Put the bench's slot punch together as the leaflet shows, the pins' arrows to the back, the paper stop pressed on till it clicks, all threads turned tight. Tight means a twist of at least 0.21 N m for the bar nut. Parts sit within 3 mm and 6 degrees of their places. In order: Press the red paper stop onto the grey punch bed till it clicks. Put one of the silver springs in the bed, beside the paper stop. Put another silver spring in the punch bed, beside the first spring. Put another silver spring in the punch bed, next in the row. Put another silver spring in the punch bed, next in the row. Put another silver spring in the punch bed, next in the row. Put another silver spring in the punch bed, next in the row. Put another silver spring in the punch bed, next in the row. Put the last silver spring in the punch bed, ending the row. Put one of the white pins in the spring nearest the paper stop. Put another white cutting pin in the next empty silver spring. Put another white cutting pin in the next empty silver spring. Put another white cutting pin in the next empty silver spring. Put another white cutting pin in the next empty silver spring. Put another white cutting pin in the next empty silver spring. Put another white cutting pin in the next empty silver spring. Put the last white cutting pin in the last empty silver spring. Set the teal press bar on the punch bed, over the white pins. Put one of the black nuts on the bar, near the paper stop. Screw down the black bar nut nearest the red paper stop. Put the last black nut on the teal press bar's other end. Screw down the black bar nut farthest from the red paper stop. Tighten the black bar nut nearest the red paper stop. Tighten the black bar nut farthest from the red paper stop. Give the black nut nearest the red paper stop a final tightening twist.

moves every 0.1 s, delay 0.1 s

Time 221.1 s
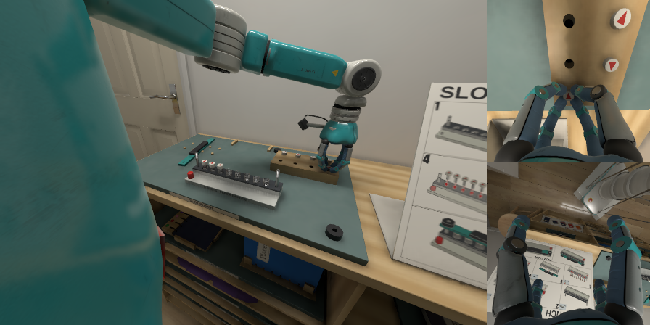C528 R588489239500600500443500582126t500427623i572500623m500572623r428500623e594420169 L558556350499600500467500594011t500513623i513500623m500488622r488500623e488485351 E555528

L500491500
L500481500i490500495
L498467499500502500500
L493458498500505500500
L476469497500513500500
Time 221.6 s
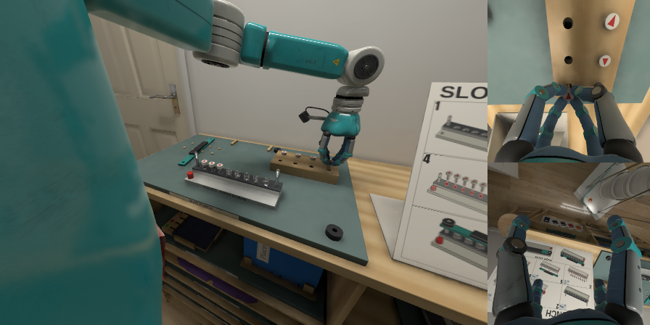C528 R588489239500600500443500582126t500427623i572500623m500572623r428500623e594420169 L557546349499600499469500595011t500512623i513500623m500488622r488500623e486479353 E555528

L459486496500522500500
L449496495500529500500
L448497495500534500500
L448499494500537501500
L448499494501539501500
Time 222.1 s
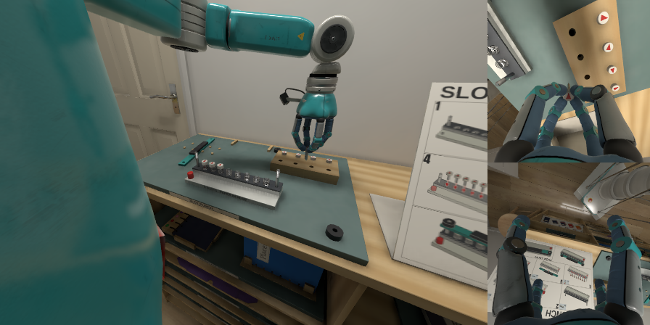C528 R588489239500600500443500582126t500427623i572500623m500572623r428500623e594420169 L535540347500600500517500599011t500512623i513500623m500488622r488500623e462474360 E555528

L448499495501540501500
L449498495500539500500
L449498495500538501500
L449499494500536501500
L451499495500531501500
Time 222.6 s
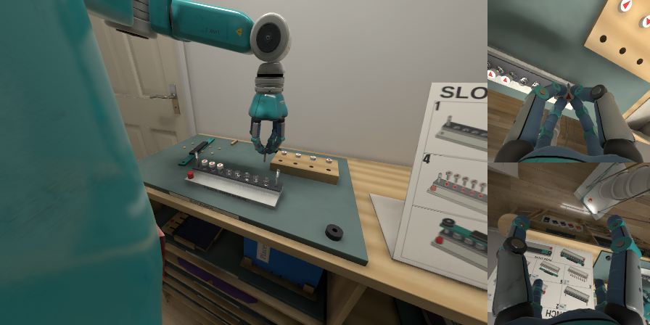C528 R588489239500600500443500582126t500427623i572500623m500572623r428500623e594420169 L510540345500600501574499568011t500512623i513500623m500488622r488500623e441468359 E555528

L455500496500525500500
L467506497500516500500
L480511497500508501500
L491508499499503501500
hold
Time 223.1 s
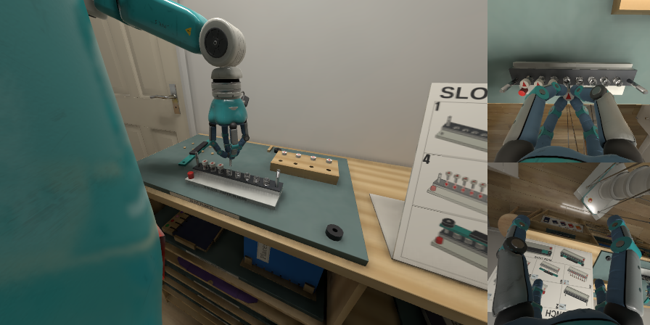C528 R588489239500600500443500582126t500427623i572500623m500572623r428500623e594420169 L490542343500600501594500534011t500512623i513500623m500488622r488500623e425461354 E555528

L499499500500500500500
L500499499
hold
L500500499i489501494m500507497
L500504499500499500500
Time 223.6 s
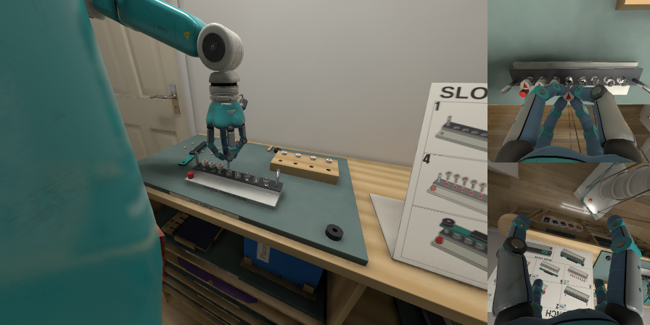C528 R588489239500600500443500582126t500427623i572500623m500572623r428500623e594420169 L489543343500600501594500534011t500512623i513500623m500488622r488500623e424461354 E555528

L499509498
L499511499
L500510500
L500507500
L500505500
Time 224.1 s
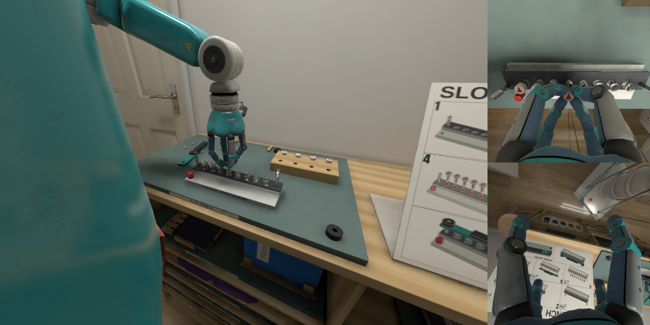C528 R588489239500600500443500582126t500427623i572500623m500572623r428500623e594420169 L489548342500600501594500534011t500512623i512500623m500487622r488500623e425464355 E555528

L499504500
L499504499
L500502499
hold
hold
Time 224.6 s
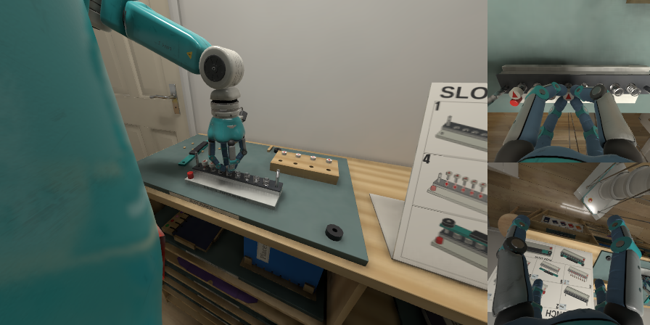C528 R588489239500600500443500582126t500427623i572500623m500572623r428500623e594420169 L489551342500600501594500535011t500512623i512500623m500487623r488500623e426465355 E555528

hold
Lt500497499i495500498m500504499r505500498
Lt500500501i499500500m500501500r501500500
Lt500502500i501500500m500499500r499500500
Lt500503500i503500500m500497500r497500500
Lt500504499i504500499m500496499r496500499
Lt500504500i505500500m500495500r494500500
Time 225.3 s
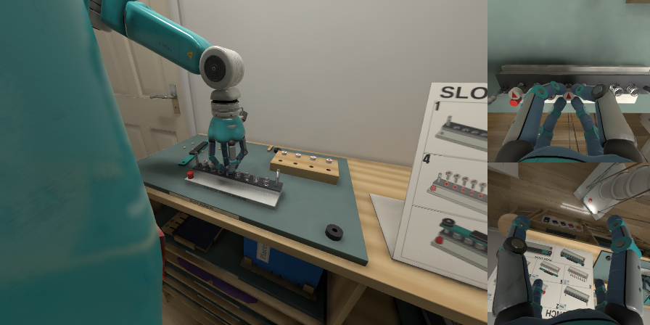C528 R588489239500600500443500582126t500427623i572500623m500572623r428500623e594420169 L489551342500600501594500535017t500516623i515500623m500485623r485500623e426465355 E555528

Lt500504500r495500500
hold
hold
Li501500500m500499500
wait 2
L502493502
L506483505
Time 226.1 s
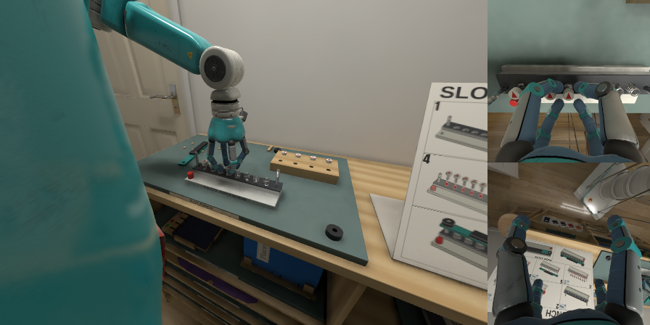C528 R588489239500600500443500582126t500427623i572500623m500572623r428500623e594420169 L489551342499600501594500535025t500520623i520500623m500481623r481500623e426465355 E555528

L516481513500503500500e509495502
L531489523500506500500e523505508
L542496531500509500500e533514511
L545499534500512500500e538515510
L544499533500513500500
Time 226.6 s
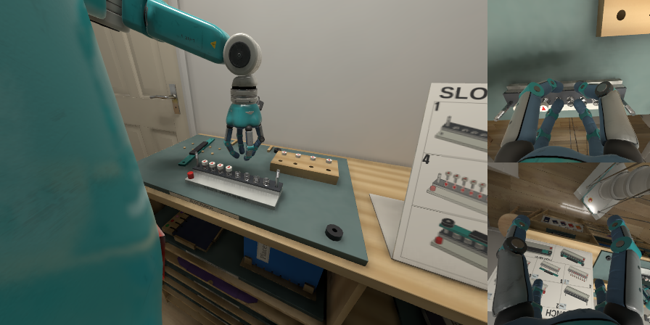C528 R588489239500600500443500582126t500427623i572500623m500572623r428500623e594420169 L504546354500600500597500525025t500520623i520500623m500481623r481500623e439468359 E555528

L544498533500513500500
L543498533500513500500
L542499532500511500500
L535502526501508500500
L525509518501505500500
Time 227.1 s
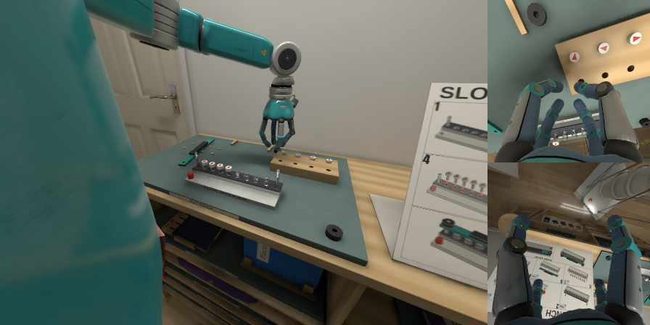C528 R588489239500600500443500582126t500427623i572500623m500572623r428500623e594420169 L527546371499600499600501502025t500520623i520500623m500481623r481500623e460476360 E555528

L513510511
hold
hold
hold
hold
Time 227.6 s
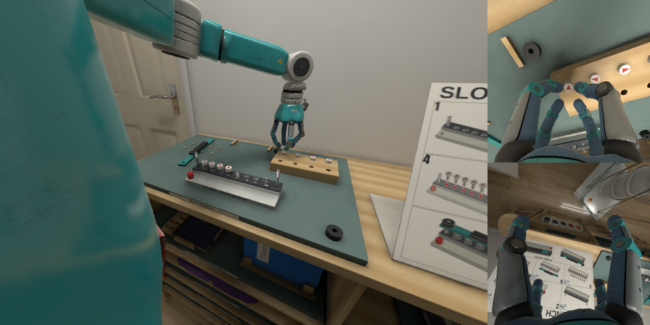C528 R588489239500600500443500582126t500427623i572500623m500572623r428500623e594420169 L533549375499600500600501499025t500520623i520500623m500481623r481500623e465478359 E555528

L500506500
L500513500500500499500
L499515499
L499512499
L499506499
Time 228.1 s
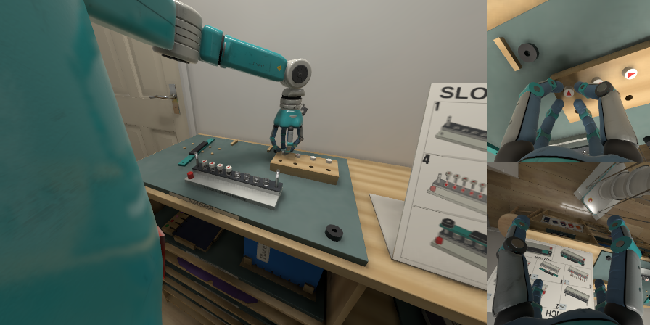C528 R588489239500600500443500582126t500427623i572500623m500572623r428500623e594420169 L532555375500600500600500499025t500520623i520500623m500481623r481500623e465481359 E555528

hold
hold
Lt500496500i496500500m500504500r504500500
Lt500495500i495500500
Lt500495500m500505500r505500500
Lt500495500i495500500m500505500r505500500
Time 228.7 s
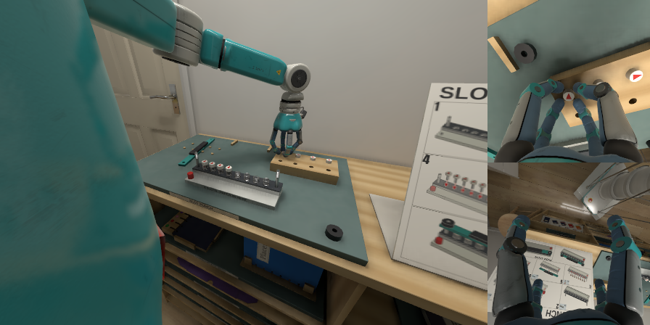C528 R588489239500600500443500582126t500427623i572500623m500572623r428500623e594420169 L533556375500600500600500499020t500517623i518500623m500483623r483500623e465481359 E555528

Lt500495500i494500500m500505500r505500500
Lm500505500r505500500
Lt500498499i496500498m500504498r503500498
Lt500495496i493500495m500509495r508500495
L500499499t500493496i492500495m500510494r510500494
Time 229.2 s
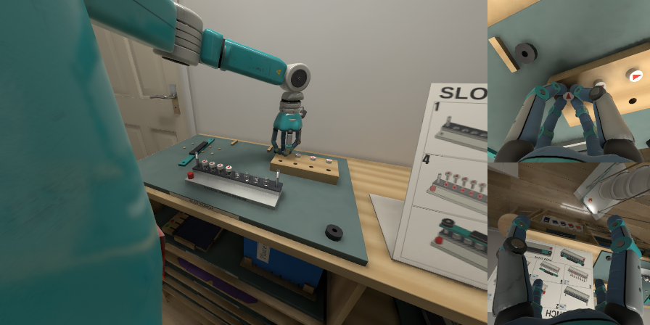C528 R588489239500600500443500582126t500427623i572500623m500572623r428500623e594420169 L532556375500600500600500499012t500513624i513500623m500487623r487500623e465481359 E555528

L500492499r509500495
L500482499t500494497r508500496
L499467500
L497459497i493500497
L487464488500497500500
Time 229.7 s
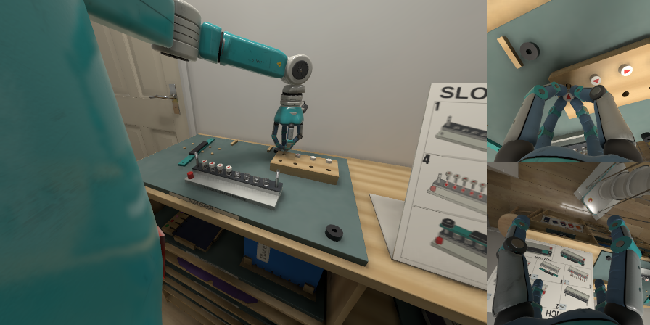C528 R588489239500600500443500582126t500427623i572500623m500572623r428500623e594420169 L532546375500600500600500500011t500512623i513500622m500487623r488500622e463475359 E555528

L475478477500494500500
L467488471500492500500
L464495467499490500500
L463499465499489500500
L463499465500489500500e467487496
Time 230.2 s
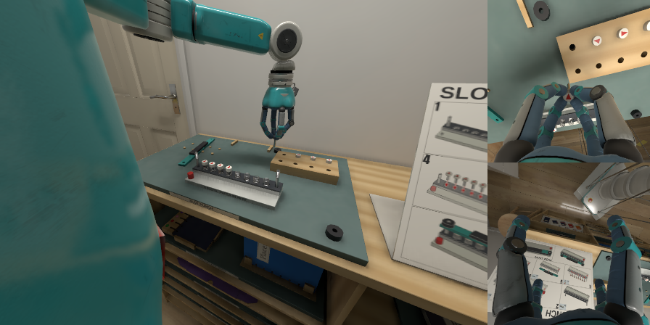C528 R588489239500600500443500582126t500427623i572500623m500572623r428500623e594420169 L518538361500600500599500513011t500512623i513500623m500487623r488500622e445469360 E555528

L463499466500489500500e470484494
L463499466499490500500e470486493
L465500468499491500500
L469503472500493500500
L479511481500496500500
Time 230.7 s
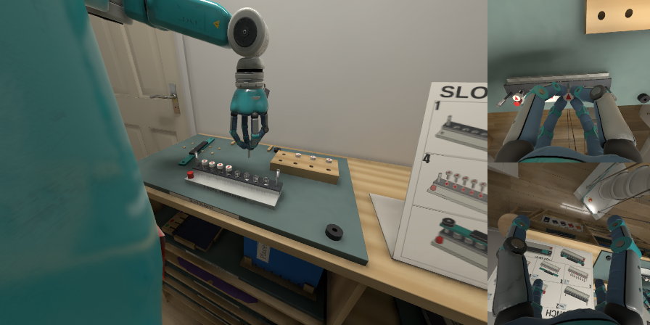C528 R588489239500600500443500582126t500427623i572500623m500572623r428500623e594420169 L499538344500600500595500531011t500512623i513500623m500487623r488500622e430462356 E555528

L490516491
L498511497
L500504499
hold
Li494500497m499509495
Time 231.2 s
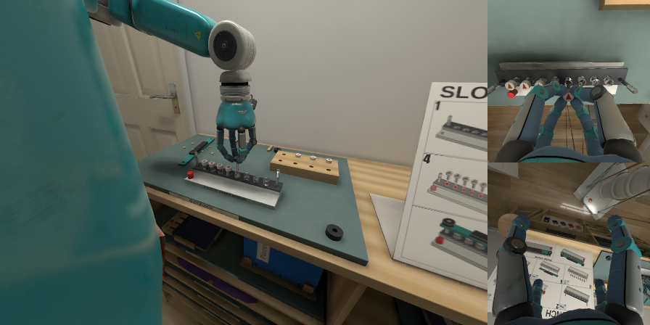C528 R588489239500600500443500582126t500427623i572500623m500572623r428500623e594420169 L495543340500600500594500533011t500512623i513500623m500487623r488500622e429463356 E555528

L499499500m499509495
L499504500m499509496
L499509499m498509496
L500511499m498509496
L500510500m498509495
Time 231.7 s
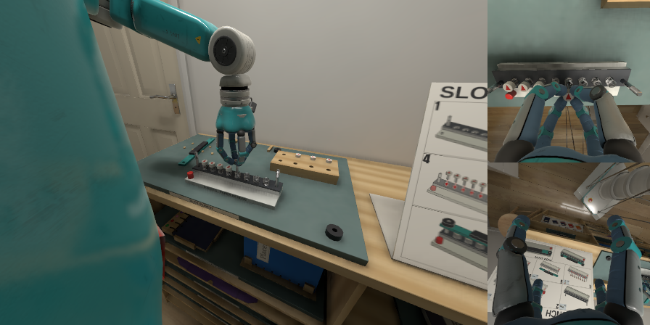C528 R588489239500600500443500582126t500427623i572500623m500572623r428500623e594420169 L495546340500600500594500533011t500512623i513500622m500487623r488500622e430465357 E555528

L499507500m498509495
L499505499m498509495
L500504499m498509496
L500504500m498509496
Lm498509495
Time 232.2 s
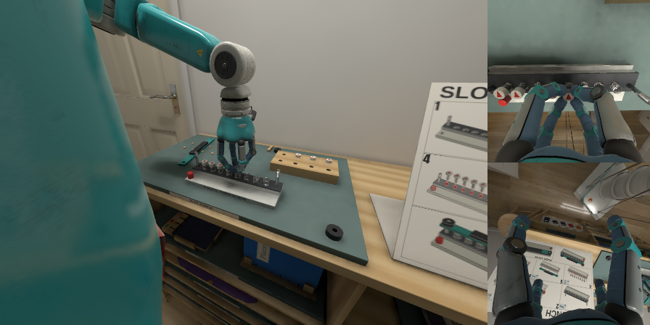C528 R588489239500600500443500582126t500427623i572500623m500572623r428500623e594420169 L495550340500600500594500533011t500512623i513500622m500487622r488500622e431467357 E555528

L499500500m498509495
Lm498509495
Lm498509495
Lt500495497i496500498m499507497r506500497
Lt500498499i499500499m500502499r502500499
